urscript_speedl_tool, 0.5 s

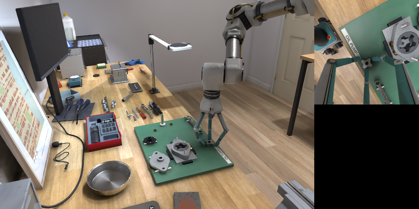R 184 572 824, 0 100 0, -76 0 65, 43, tips 0 -29 199, 24 14 199, -24 14 199. Base. Camera 605, -2 43 90, 100 5 0

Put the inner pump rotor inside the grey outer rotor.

speedl(in_tool([0.000, 0.000, 0.000, 0.00, 0.00, 0.00]), a=5)
rq_move(197)
set_thumb([0.000, 0.011, 0.000])
set_index([-0.009, -0.005, 0.000])
set_middle([0.009, -0.005, 0.000])
set_base([0.000, 0.000, 0.000])
